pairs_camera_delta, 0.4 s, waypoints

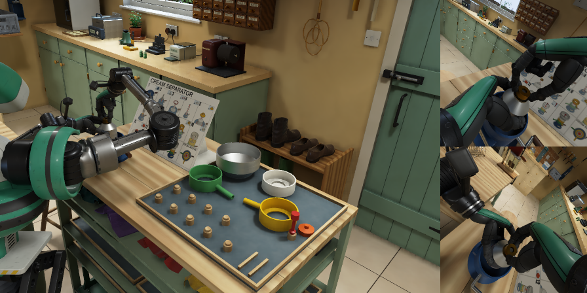R -448 -112 1434, -4 90 44, -74 -32 59, 21, tips 15 28 124, 24 64 125, 6 64 124, -10 40 60, -21 40 55. L -450 -67 1456, 87 38 32, 13 45 -88, 62, tips 15 -9 124, 24 -86 125, 7 -87 126, -11 -43 56, -22 -42 51. Base. Camera 738, 5 -89 -45

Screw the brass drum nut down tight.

R: position x=+3 y=-2 z=+1 rotation rx=-1.7 ry=+47.8 rz=+24.0 grip=-14 thumb thumb_x=+3 thumb_y=+17 thumb_z=-4 index index_x=-2 index_y=-8 index_z=-2 middle middle_x=+0 middle_y=-7 middle_z=-2 ring ring_x=+0 ring_y=+1 ring_z=-3 little little_x=+0 little_y=+1 little_z=-3 | L: position x=+0 y=+2 z=+1 rotation rx=-0.2 ry=-0.2 rz=+0.0 grip=-15 thumb thumb_x=+0 thumb_y=-25 thumb_z=-4 index index_x=-1 index_y=+12 index_z=-1 middle middle_x=-1 middle_y=+12 middle_z=-1 ring ring_x=+0 ring_y=+0 ring_z=+0 little little_x=+0 little_y=+0 little_z=+0 | base forward=+0 left=+0 turn_left=+0.0
